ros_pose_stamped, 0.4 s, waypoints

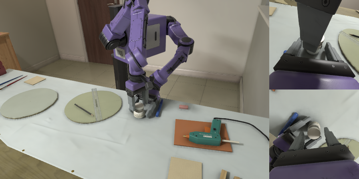R 473 -378 65, 0 0 -100, 2 -100 0, 65. L 470 -374 23, 30 -88 -38, -95 -32 0, 76. Camera 1017 -810 537, -69 53 -49, 63 78 -5
right_pose: {position: {x: 0.4728, y: -0.3776, z: 0.0653}, orientation: {x: -1.000, y: -0.010, z: 0.000, w: 0.000}}
right_gripper: {position: 0.0649}
left_pose: {position: {x: 0.4704, y: -0.3742, z: 0.0227}, orientation: {x: 0.675, y: -0.483, z: 0.453, w: 0.325}}
left_gripper: {position: 0.0760}

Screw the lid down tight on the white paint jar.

right_pose: {position: {x: 0.4619, y: -0.3811, z: 0.1169}, orientation: {x: -0.997, y: -0.002, z: -0.076, w: 0.026}}
left_pose: {position: {x: 0.4546, y: -0.3295, z: 0.0536}, orientation: {x: 0.680, y: -0.478, z: 0.455, w: 0.321}}
